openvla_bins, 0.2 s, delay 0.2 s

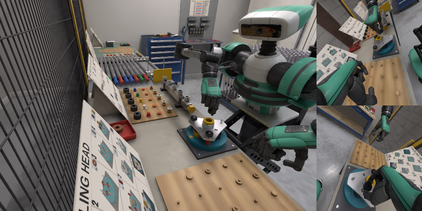R 226 20 716, -2 88 48, -2 48 -88, 12, tips 15 29 124, 16 67 125, 7 45 62, -10 43 56, -22 42 51. L 300 146 441, 0 88 48, 75 32 -58, 24, tips 17 -20 107, 17 -74 108, 7 -43 74, -10 -40 66, -21 -39 59. Base. Camera 480, 1 -88 -48

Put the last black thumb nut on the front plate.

134 136 130 128 125 128 0 128 128 128 128 128 128 128 128 128 128 128 128 128 128 128 128 128 128 128 128 128 62 128 128 128 128 128 128 128 128 128 128 128 128 128 128 128 128 128 128
